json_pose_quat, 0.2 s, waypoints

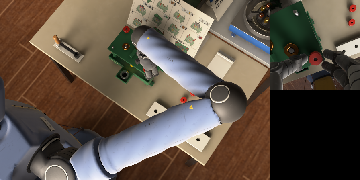R 623 -166 981, -1 0 -100, -44 -90 0, 33, tips 0 -28 176, 15 27 178, -15 27 178. Base. Camera 196 -504 2509, 19 20 -96, 59 -81 -5
{"arm": {"position": [0.623, -0.166, 0.981], "rotation": [0.001, -0.975, 0.224, 0.004], "gripper": 0.033, "thumb": [0.000, -0.028, 0.176], "index": [0.015, 0.027, 0.178], "middle": [-0.015, 0.027, 0.178]}, "base": [0.000, 0.000, 0.000]}

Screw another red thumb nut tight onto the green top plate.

{"arm": {"position": [0.622, -0.166, 0.981], "rotation": [0.004, -0.985, -0.173, 0.002], "gripper": 0.032, "index": [0.015, 0.026, 0.178]}, "base": [0.000, 0.001, 0.000]}
